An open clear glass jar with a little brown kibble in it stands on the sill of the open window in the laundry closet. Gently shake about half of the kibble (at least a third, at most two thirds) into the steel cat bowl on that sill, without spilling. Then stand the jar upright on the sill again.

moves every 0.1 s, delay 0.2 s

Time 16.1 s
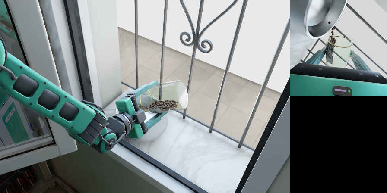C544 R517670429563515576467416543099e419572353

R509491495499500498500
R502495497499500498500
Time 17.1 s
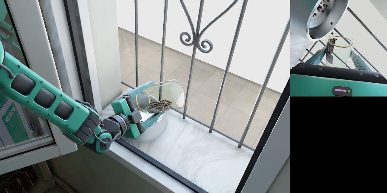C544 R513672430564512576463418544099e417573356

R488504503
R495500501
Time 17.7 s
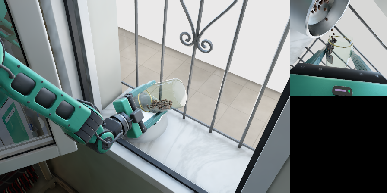C544 R516670429564512576461420546099e417573355

R509491495
R503495498
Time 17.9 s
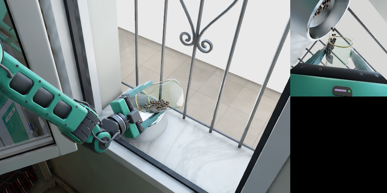C544 R512672430564512576461420546099e416573356

R490504503
R496500500500500499500
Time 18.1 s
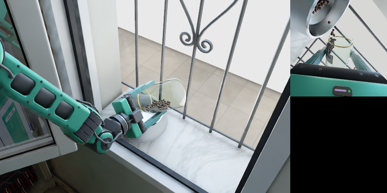C544 R515670429564511576460420546099e417573355

R509490495
R502495498
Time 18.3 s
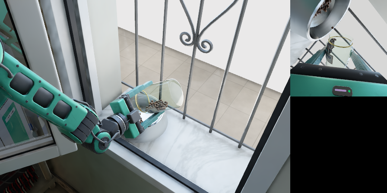C544 R512672430564512576460420546099e416573356

R490504502
R497500500500500499500
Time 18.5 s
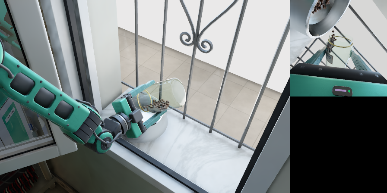C544 R515669429564511576460421546099e416573355

R509491495
R502495498
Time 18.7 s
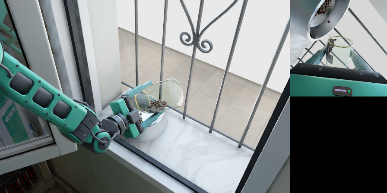C544 R512671430564511576460421546099e416573356

R489505503500500501500
R491507502502500506500
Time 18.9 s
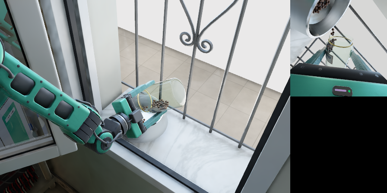C544 R515670429564511576459421546099e416573356

R502502497505500511500
R506499496505500514500
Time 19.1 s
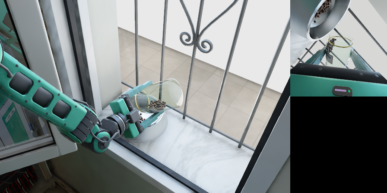C544 R512671430564512576460421546099e415573356

R505499497505499513500
R503498498503499508500
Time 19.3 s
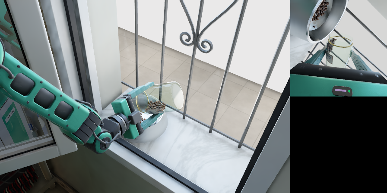C544 R513673430563516576470415543099e417572355

hold
hold
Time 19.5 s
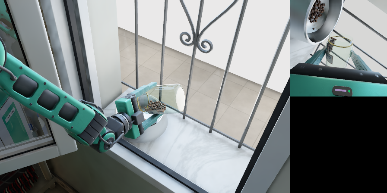C544 R514673429561519577478411540099e420571352

hold
hold
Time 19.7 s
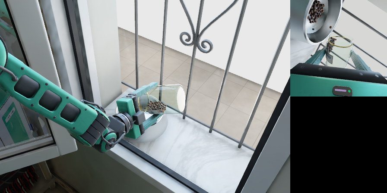C544 R514673429560520577479411540099e421570351

hold
hold
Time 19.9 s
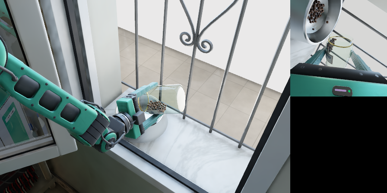C544 R514673429560520577478411540099e421570351

hold
hold
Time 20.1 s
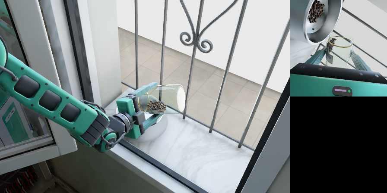C544 R514673429560520577478411540099e421570351

hold
R500498498501500501500
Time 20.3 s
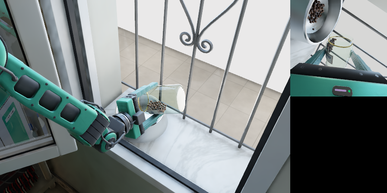C544 R514673429560520577478411540099e421570351

R501498498502500504500
R503498497503500507500
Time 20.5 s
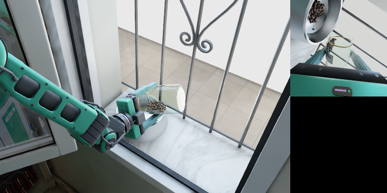C544 R514673430560520577479411540099e421570351

R504498497503500510500
R505499497505500513500
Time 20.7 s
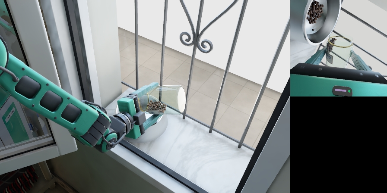C544 R515673429560521577482409538099e421570350

R505499497506500515500
R505499496506500516500
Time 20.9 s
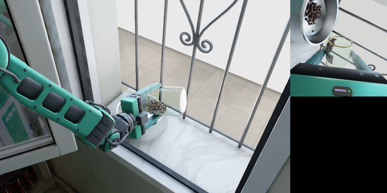C544 R516673429558524578491407536099e423569348

R504498496506500516500
R504499497506500516500
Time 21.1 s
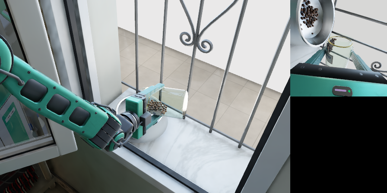C544 R517673429555528579502405532099e426569346

R504499497507500516500
R504498497509504513500
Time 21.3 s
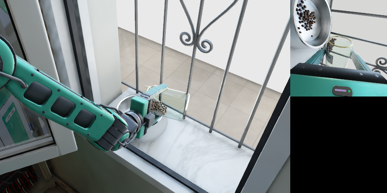C544 R518674428551531580515405528099e428568343

R504497496511507511500
R505496496512509510500e505512516
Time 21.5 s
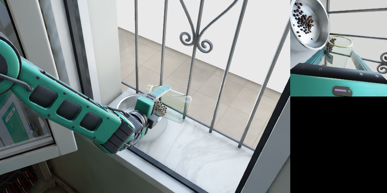C544 R519674428548533581524406524099e431568342

R507495494512510509500
R508495493512510509500
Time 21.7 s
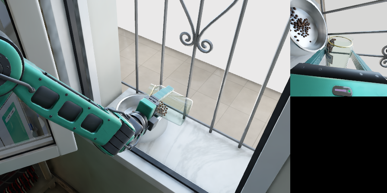C544 R521673427551530581535407512099e433568342

R510495490512509509500
R512495489512509509500
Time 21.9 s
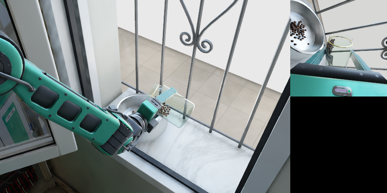C544 R522673427553528580541409504099e432569343

R514495487512510509500
R515495486512510509500
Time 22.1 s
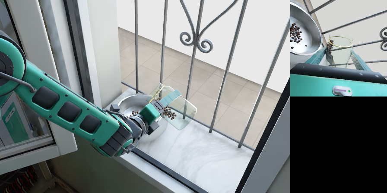C544 R525672424558524578549414490099e432569343

R517496485511509509500
R519496483511509510500
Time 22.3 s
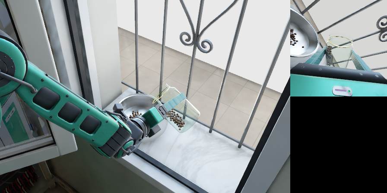C544 R527672422561522576553417481099e433569343

R520495481512510510500
R521495480512510509500
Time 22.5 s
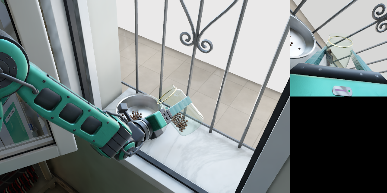C544 R532671419565520573559425468099e434570343

R522496479512510509500
R524497478511509509500
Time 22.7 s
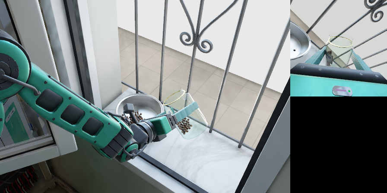C544 R537670415569519570561434457099e435570342

R525498477512509509500
R525499477512510509500
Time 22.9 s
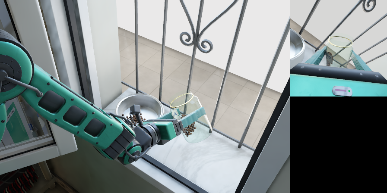C544 R541670412572519567562440449099e436570341

R526500477512510510500
R526501477511510510500
